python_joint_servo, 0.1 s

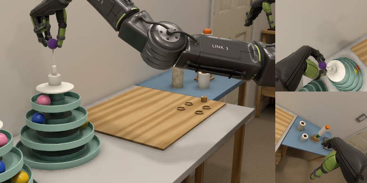R joints 94 63 -56 106 -103 98 -142, 477 -316 294, 0 0 -100, 100 0 0, 96, tips 15 -12 123, 21 106 124, 4 106 125, -13 107 122, -28 104 102. L joints 109 62 -67 50 69 -89 1, 523 594 328, 0 -1 -100, -95 -30 0, 25, tips 15 -26 125, 24 -64 126, 6 -66 126, -10 -43 56, -22 -42 51. Torso joints 318. Base. Camera -483 1141 543, 73 -62 -30, -65 -76 1
right.servo_j([1.639, 1.098, -0.978, 1.846, -1.796, 1.702, -2.484])
right.gripper.move(0.096)
right.move_thumb(0.015, -0.012, 0.123)
right.move_index(0.021, 0.106, 0.124)
right.move_middle(0.004, 0.106, 0.125)
right.move_ring(-0.013, 0.107, 0.122)
right.move_little(-0.028, 0.104, 0.102)
left.servo_j([1.903, 1.086, -1.161, 0.881, 1.201, -1.559, 0.017])
left.gripper.move(0.025)
left.move_thumb(0.015, -0.026, 0.125)
left.move_index(0.024, -0.064, 0.126)
left.move_middle(0.006, -0.066, 0.126)
left.move_ring(-0.010, -0.043, 0.056)
left.move_little(-0.022, -0.042, 0.051)
torso.move(0.318)
base.move(0.000, 0.000, 0.000)

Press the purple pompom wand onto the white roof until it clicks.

left.servo_j([1.899, 1.088, -1.162, 0.883, 1.203, -1.558, 0.018])
left.gripper.move(0.033)
left.move_thumb(0.015, -0.021, 0.125)
left.move_index(0.024, -0.071, 0.126)
left.move_middle(0.006, -0.072, 0.126)
